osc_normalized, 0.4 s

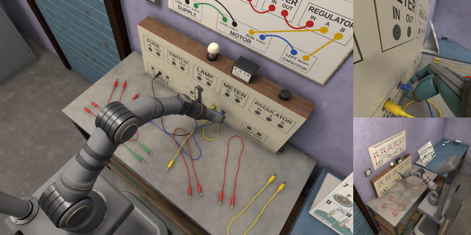R 658 -132 875, 63 0 -78, 1 -100 0, 4, tips 14 27 105, 16 50 106, 6 38 53. Base. Camera 144 -317 1739, 39 32 -86, 62 -78 0

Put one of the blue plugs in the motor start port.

[-0.055, 0.001, -0.006, -0.007, 0.009, -0.030, 0.70, -0.003, -0.020, 0.000, -0.016, 0.042, -0.002, 0.000, 0.000, 0.032, 0.000, 0.000, 0.000]
